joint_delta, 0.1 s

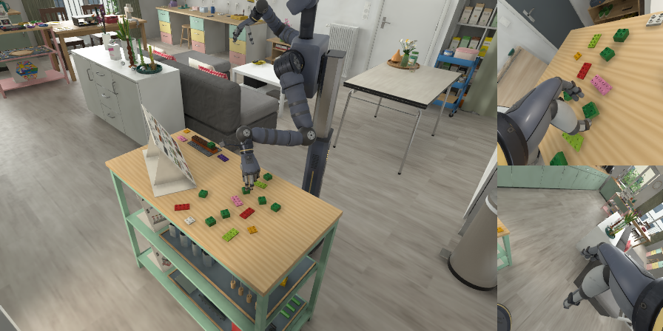R joints 93 44 -54 122 75 -111 67, 461 -167 464, 0 0 -100, 100 0 0, 96, tips 15 -12 123, 21 106 124, 4 106 125, -13 107 122, -28 104 102. L joints -31 15 52 115 -3 -101 83, 102 609 50, 0 -1 -100, 62 -78 1, 48, tips 15 -15 124, 24 -78 125, 6 -78 125, -10 -41 66, -21 -40 60. Torso joints 829. Base. Camera -295 1599 893, 30 -76 -57, -92 -38 3

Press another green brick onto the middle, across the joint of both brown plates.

R500500500500500500500500 L503497494489494512504500t500500500m499500500r500500499l500500500 B500500500
